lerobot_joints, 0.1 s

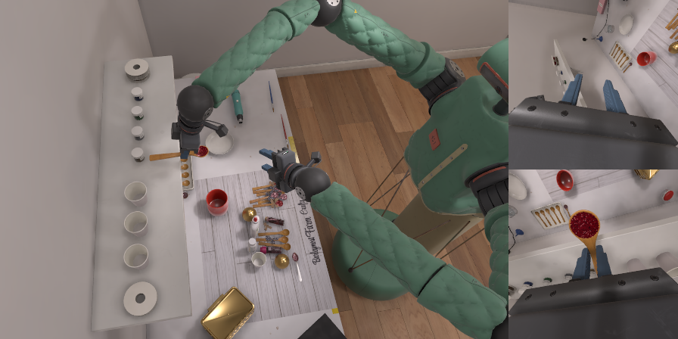R joints 123 15 -120 66 -63 75 -136, 989 -34 1393, 26 1 -96, 1 100 1, 13. L joints 132 42 -124 116 -67 16 -98, 760 14 1373, 42 -74 -52, -9 54 -84, 40. Torso joints 782. Camera 907 575 2304, -10 -49 -86, -99 16 2
{"right_j1.pos": 123.2, "right_j2.pos": 14.6, "right_j3.pos": -119.7, "right_j4.pos": 65.8, "right_j5.pos": -63.2, "right_j6.pos": 74.9, "right_j7.pos": -135.7, "right_grip.pos": 11, "left_j1.pos": 132.4, "left_j2.pos": 41.7, "left_j3.pos": -124.1, "left_j4.pos": 116.3, "left_j5.pos": -66.7, "left_j6.pos": 16.1, "left_j7.pos": -97.7, "left_grip.pos": 36, "t1.pos": 782.0}

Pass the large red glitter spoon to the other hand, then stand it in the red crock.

{"right_j1.pos": 125.6, "right_j2.pos": 18.8, "right_j3.pos": -118.6, "right_j4.pos": 75.3, "right_j5.pos": -62.7, "right_j6.pos": 73.5, "right_j7.pos": -128.9, "right_grip.pos": 0, "left_j1.pos": 132.3, "left_j2.pos": 41.7, "left_j3.pos": -124.1, "left_j4.pos": 116.2, "left_j5.pos": -66.6, "left_j6.pos": 16.1, "left_j7.pos": -97.9, "left_grip.pos": 36, "t1.pos": 781.9}
